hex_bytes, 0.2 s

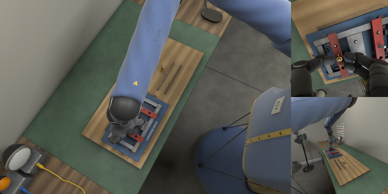R -122 937 214, -1 100 0, 78 1 63, 25, tips 0 -25 159, 15 22 160, -15 23 160. Base. Camera 992, -5 93 37, 100 5 0

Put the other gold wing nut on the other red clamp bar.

82C85D7298058237AACD28007D57FF80084980480083F800800800800
